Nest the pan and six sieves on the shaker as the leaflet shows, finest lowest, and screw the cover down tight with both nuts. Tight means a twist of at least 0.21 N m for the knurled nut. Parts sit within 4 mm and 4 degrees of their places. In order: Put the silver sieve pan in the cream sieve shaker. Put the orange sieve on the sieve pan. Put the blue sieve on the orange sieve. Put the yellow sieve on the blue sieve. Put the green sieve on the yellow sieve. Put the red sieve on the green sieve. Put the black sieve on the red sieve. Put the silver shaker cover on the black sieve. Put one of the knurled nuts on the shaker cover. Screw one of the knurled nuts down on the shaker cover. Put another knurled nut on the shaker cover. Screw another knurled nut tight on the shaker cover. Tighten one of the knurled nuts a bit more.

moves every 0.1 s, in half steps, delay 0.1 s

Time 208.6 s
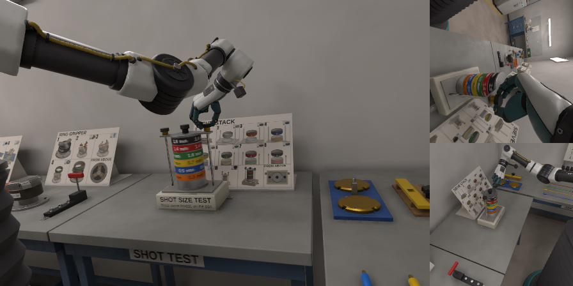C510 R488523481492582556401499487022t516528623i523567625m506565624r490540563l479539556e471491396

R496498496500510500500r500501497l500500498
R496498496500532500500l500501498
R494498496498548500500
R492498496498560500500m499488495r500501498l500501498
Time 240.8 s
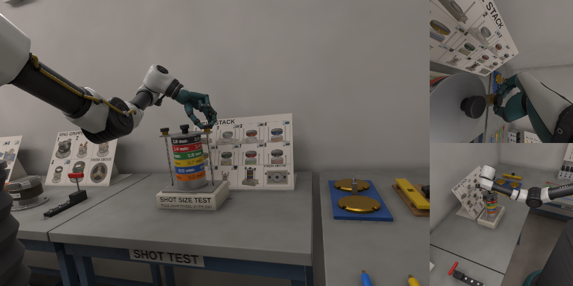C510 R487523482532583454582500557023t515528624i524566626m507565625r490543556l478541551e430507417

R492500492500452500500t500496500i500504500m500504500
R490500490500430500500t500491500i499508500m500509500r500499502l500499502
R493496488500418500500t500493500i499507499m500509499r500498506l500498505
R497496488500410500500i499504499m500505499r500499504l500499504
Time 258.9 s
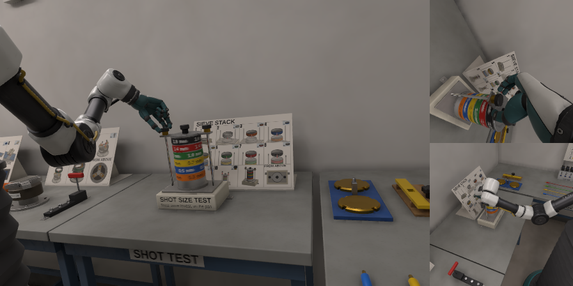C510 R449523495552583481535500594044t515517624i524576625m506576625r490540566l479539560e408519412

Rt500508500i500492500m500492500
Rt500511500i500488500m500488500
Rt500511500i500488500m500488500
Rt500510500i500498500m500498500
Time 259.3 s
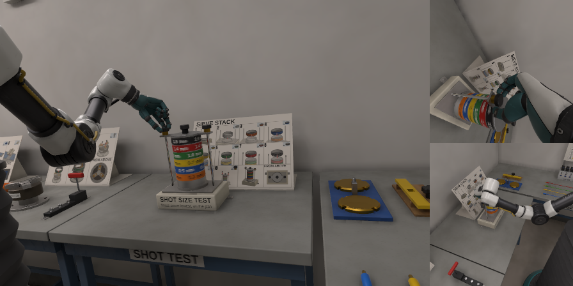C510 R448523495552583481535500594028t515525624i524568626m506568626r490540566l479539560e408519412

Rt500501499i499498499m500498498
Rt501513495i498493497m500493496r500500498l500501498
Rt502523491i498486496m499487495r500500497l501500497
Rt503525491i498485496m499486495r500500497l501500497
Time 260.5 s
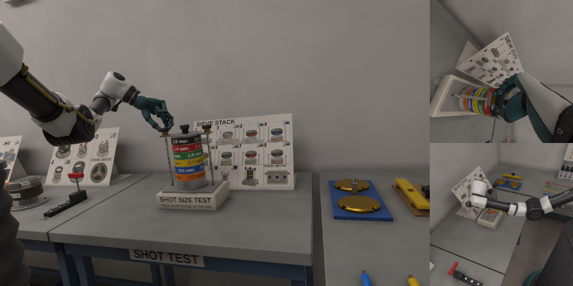C510 R448524496540583461570500571021t510529623i524564624m506566624r491540558l479540552e406508421

Rt510528490r499501499l500501499
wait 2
Rt507519494i498492498m500490497
Rt501504499i499498499m500497499
Rt500498500i500501500m500501500
Rt500496500i500503500m499503500
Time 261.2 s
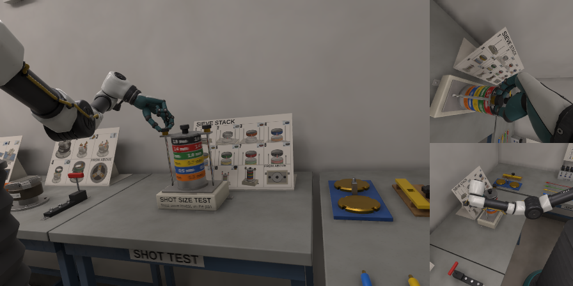C510 R448524496538583459574500567022t511528624i524565625m507567625r490541557l478541551e405505422

Rt500492500i500506501m500506500r500500501l500499501
Rt502489500i500511500m500510499r500499504l501498503
Rt503492500i499511500m500507500l501498503
Rt503496500i499506500m500502500l500499505
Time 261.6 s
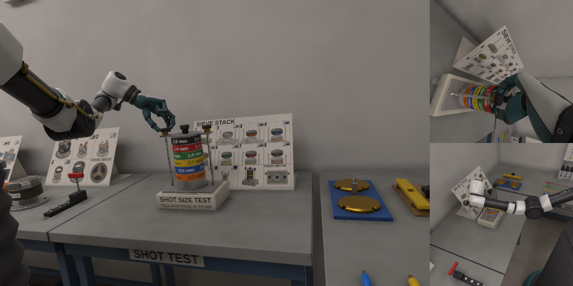C510 R449523495537583459575500567038t512521624i525572625m506574625r490541558l478540553e406505422

Ri499500501r500501504
Rl500500503
Ri500498500r500501503
Rt501501501r500500502l501500502
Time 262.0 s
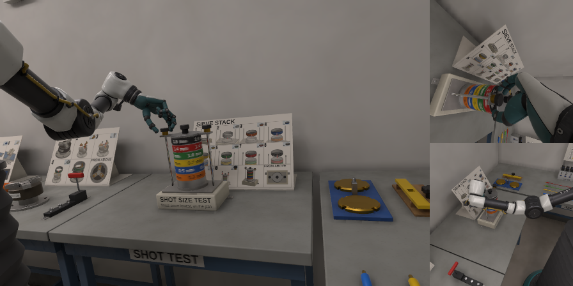C510 R449524495537583458575500566045t514517624i524577626m506577625r490541563l478539558e406505423

hold
R496496496500494500500r500499501
R496496496500472500500r500499501
R494498494500448500500
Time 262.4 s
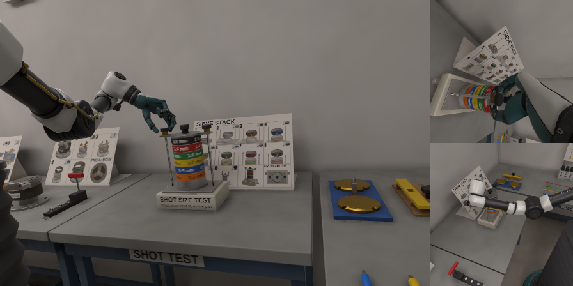C510 R449523495539583460572500569044t515517625i524576625m506576625r490541566l479539560e406505422

R494498490500428500500
R495496488500418500500
R497496488500412500500
R497496488502412500500t500507500i500494500m500495501
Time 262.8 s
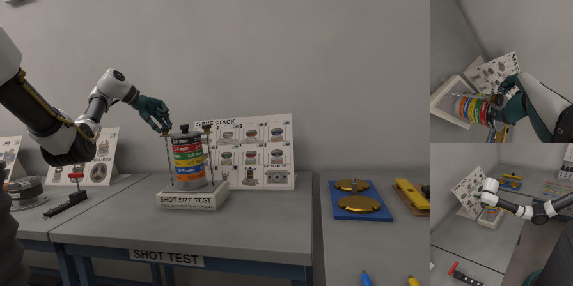C510 R448524495554583485527500596044t515518625i524576625m506576625r490540566l479539560e408519412

R498496490502424500500t500513500i500488500m500489501
R498496492500440500500t500513500i500488500m500488500
R498496496500464500500t500502499i500497500m500497499
Rt500506498i499497499m500498498r500500499l500500499
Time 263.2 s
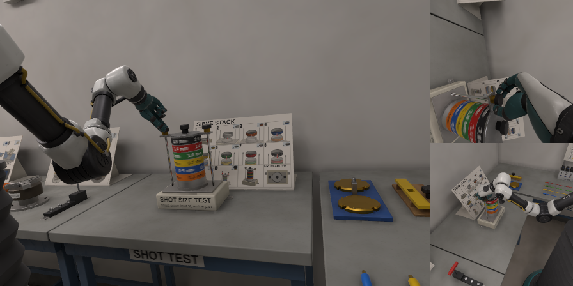C510 R449524494555582513477500597025t516528625i524568626m506568626r490540566l479539560e420527402

R496496500500514502500t501518493i498492497m500493496r500500497l500500497
R496496502500540502500t502528489i498486495m499488495
R496496506500566500500r500500497l501500497
R498494508500582500500t504528489i498485495m499486495r500500497
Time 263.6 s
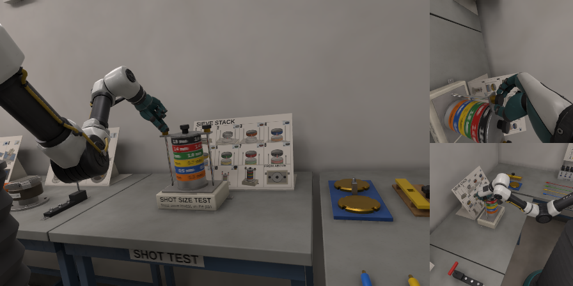C510 R449524494555583504493500600022t513529623i524567625m506568624r490540563l479539557e418527403

R500494506500574498500t507528489i498487496l501501498
R502492502500558498500t509529489i498489497r500500497l500500498
R504492498500534498500t512530488i498491498l500500498
R502492494r500501497l500500498
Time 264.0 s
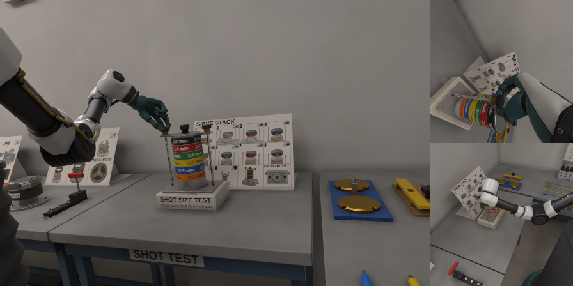C510 R448524495551583479538500592021t509529624i524563624m506567624r490540560l479540554e408519412

hold
hold
R506496494498508498500t510528489i497489497m500485495r500501498l500501499
R510496494498514498500
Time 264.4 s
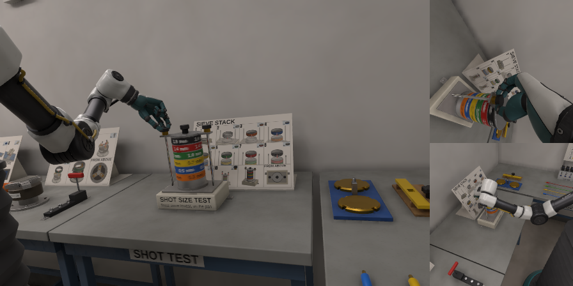C510 R448524495551583478541500591021t512530623i525564624m506568625r490541558l479540553e407518413

R512496493500516500500
R514496491500516500500t511528489m499485494r499501499l500501499
hold
hold
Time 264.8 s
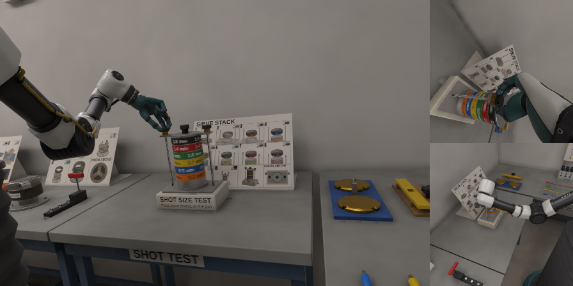C510 R448524495548584473549500587021t513530624i525564624m507568625r490542556l478541551e407516415

R515496489498520498500
R517496489498534498500
R519496487498542498500
R519496485500540498500t504528489r500501500
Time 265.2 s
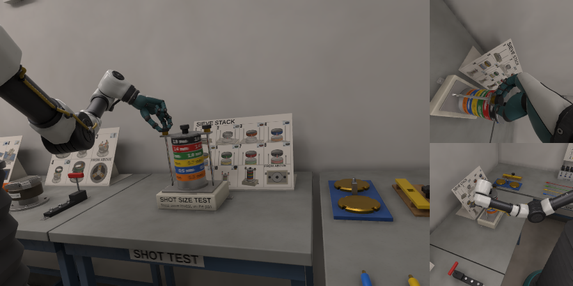C510 R448524496544584466561500580021t514530624i525564625m507568625r490542556l478542551e407512418

R517496483498528496500
hold
R513498483498506498500
hold
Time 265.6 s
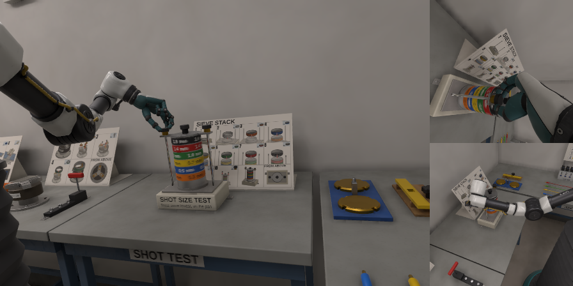C510 R449523495539583461571499570021t514530624i526566625m507567625r490543556l478542551e406508421

hold
R513498485498514500500
R513498485498526500500
R513498485496532498500
R513498485496534498500
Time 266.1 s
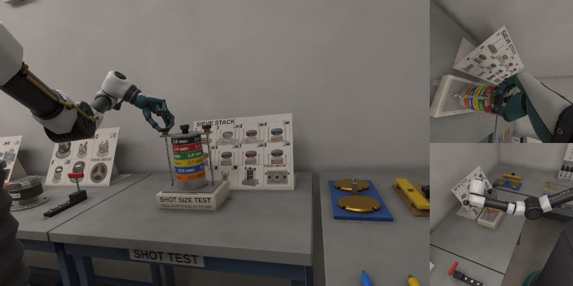C510 R449523495536584459576499565021t513530624i526566625m507568625r490543556l478542551e406505422

R511500486498534500500
R507500488498530500500i496485495m499490496
R504500490498520500500i497484495m499493498
R502502490
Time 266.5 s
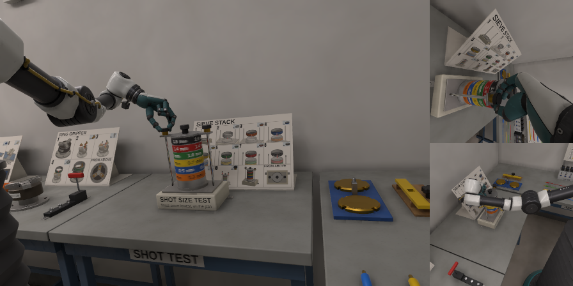C510 R450523494526584452589499547020t515530624i525568625m506562622r490543556l478542551e407495427

Rt502528488m500496500
hold
Rt501522492i497488496m500497499
Rt500507498i499496499m500499500
Rt500499500i500501500m500501500
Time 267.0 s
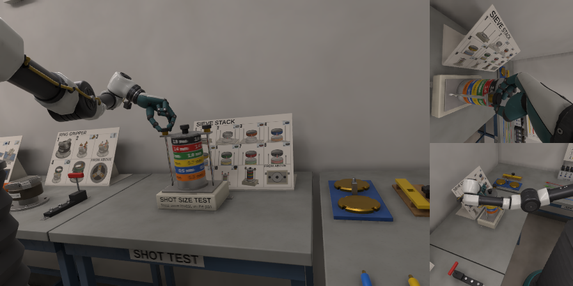C510 R450523494525583451590498543019t514530624i525568625m505561622r490543556l478542551e406493428

Rt500497500i500503500m500503500
Rt500495500i500505500m500506500
R498500496498500502500t500488500i499510500m500511502r500498504l500498504
Rt500490500i499506500m501510502r500499503l500499503
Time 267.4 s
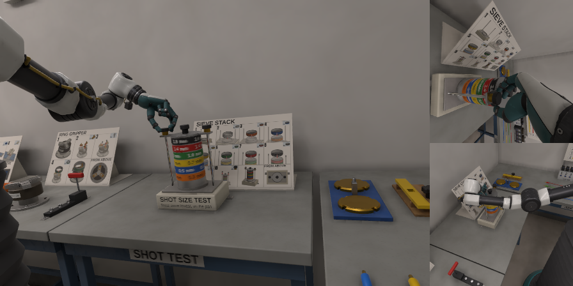C510 R450524493525583450590499543029t514525624i526572625m505566622r490543556l478542551e407494428

Ri499502500m501508502r500498507l501498506
R496496498t501499500i499499500l501499504
Rm500502501r500500504l501499504
Rr500500502
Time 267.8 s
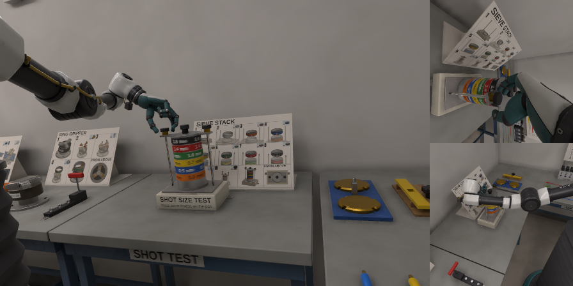C510 R450524494524583449590500543044t515517624i524576625m506575625r490540563l479539557e407493428

Rr500500502l500500502
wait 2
R498474498
R496454496500498500500
R494446494500494500500
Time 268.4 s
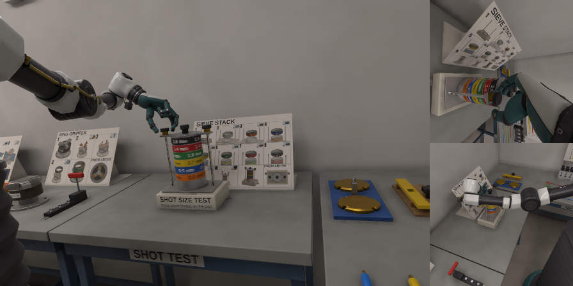C510 R450522494524583449590500543043t515518624i524576625m506576625r490541566l478539560e407492429

R492456490498488498500
R487462481496480496500
R481468473494472496500
R476472465494466494500
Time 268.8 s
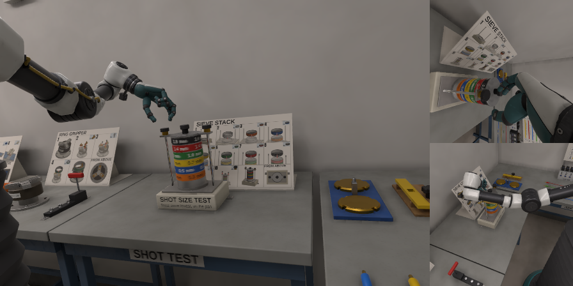C510 R449513492529582451586499551043t515518624i524576625m506576625r490541566l478539560e406495427

R474474459494464494500
R472478455492464494500
R474478457492466494500
R476478459494468494500
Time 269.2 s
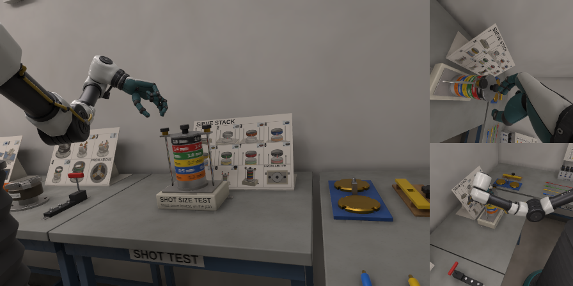C510 R445508485545578457571499571043t515518624i524576625m506576625r490541566l478539560e402509420

R478480463494472496500
R481484469494476496500
R485488475496482496500
R491492486498490498500
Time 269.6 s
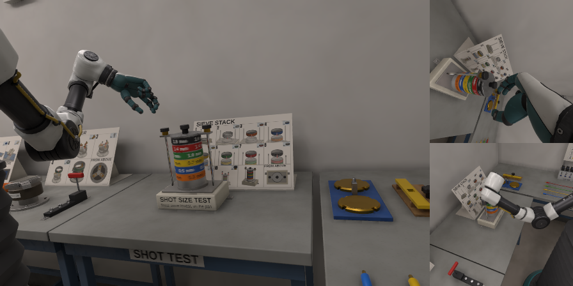C510 R441505478556575465554500584043t515518624i524576625m506576625r490541566l478539560e398516414

hold
R498496498
hold
hold
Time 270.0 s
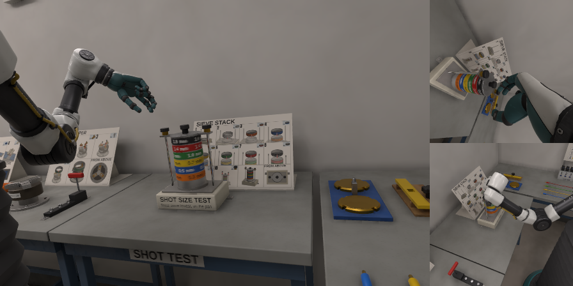C510 R440504476558574467550500587043t515518624i524576625m506576625r490541566l478539560e396518412

hold
hold
hold
hold
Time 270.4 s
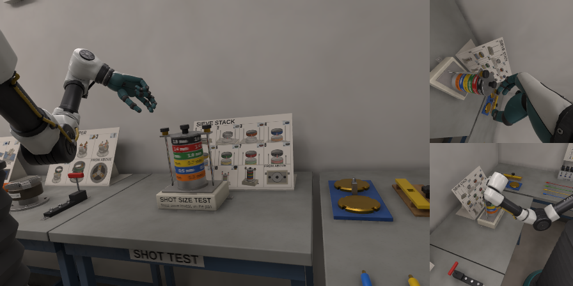C510 R440504476558574467550500587043t515518624i524576625m506576625r490541566l478539560e397518412

hold
hold
hold
hold
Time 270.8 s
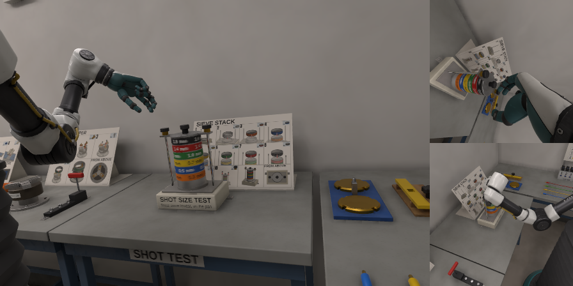C510 R440504476558574467550500587043t515518624i524576625m506576625r490541566l478539560e397518413

done
